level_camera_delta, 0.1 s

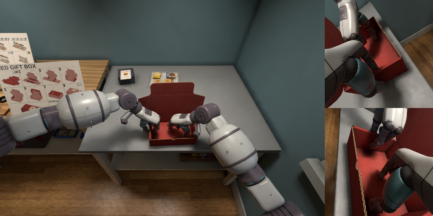R 87 724 467, 0 100 1, -85 -1 53, 41, tips 23 15 153, 22 98 154, 9 55 93. L -66 706 468, -7 100 0, -100 -7 -5, 4, tips 22 -40 153, 24 -72 153, 9 -56 74. Base. Head 0 48. Camera 747, 0 74 67, 100 0 0

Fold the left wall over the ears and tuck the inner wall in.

R502506499499500499496t500501500i500495500m500500500 L498468500499500495514t500510500i498485501m500501515
